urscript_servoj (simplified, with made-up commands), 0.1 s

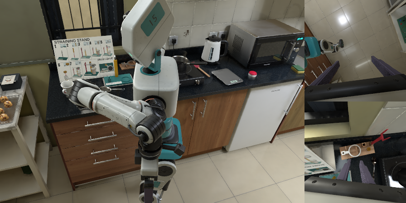R joints 18 135 -46 91 -60 69 60, 233 -699 1109, -3 -26 -97, -100 -5 4, 35. L joints 125 14 55 118 49 93 36, 55 520 1172, 0 0 -100, 0 100 0, 128. Torso joints 397. Base. Camera 55 937 1850, 0 -79 -62, -100 -2 3
right: servoj([0.3161, 2.3641, -0.7955, 1.5847, -1.0508, 1.2010, 1.0534])
right: rq_move(186)
left: servoj([2.1772, 0.2437, 0.9580, 2.0563, 0.8522, 1.6310, 0.6318])
left: rq_move(0)
set_torso([0.397])
set_base([0.000, 0.000, 0.0000])

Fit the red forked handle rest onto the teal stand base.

right: servoj([0.3081, 2.3856, -0.8556, 1.5415, -0.9965, 1.1616, 1.2934])
set_base([0.000, 0.000, -0.0002])
